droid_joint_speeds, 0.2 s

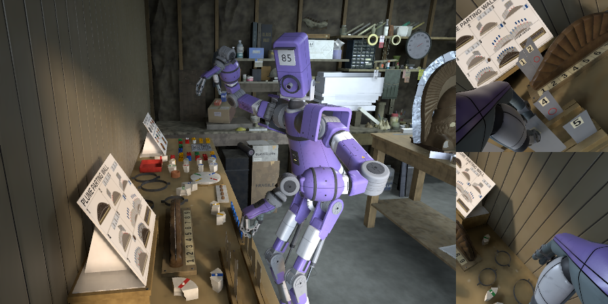R joints 130 80 -48 110 -84 115 -149, 333 -371 544, 1 0 -100, 100 0 1, 96, tips 15 -12 123, 21 106 124, 4 106 125, -13 107 122. L joints 25 70 -16 112 59 -48 13, 466 328 135, 8 -3 -100, -95 29 -8, 0, tips 15 -42 123, 23 -53 125, 5 -53 124, -10 -41 61. Torso joints 480. Base. Camera 986 1230 737, -41 -87 -28, -90 43 1

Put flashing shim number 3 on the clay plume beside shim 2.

[0.00, 0.00, 0.00, 0.00, 0.00, 0.00, 0.00, 0.00, 0.000, 0.000, 0.000, 0.000, 0.000, 0.000, 0.000, 0.000, 0.000, 0.000, 0.000, 0.000, 0.28, 0.19, 0.13, 0.20, 0.28, -0.35, 0.10, 1.00, 0.000, 0.000, 0.000, 0.000, 0.000, 0.000, 0.000, 0.000, 0.000, 0.000, 0.000, -0.008, 0.000, 0.000, 0.000, 0.00]
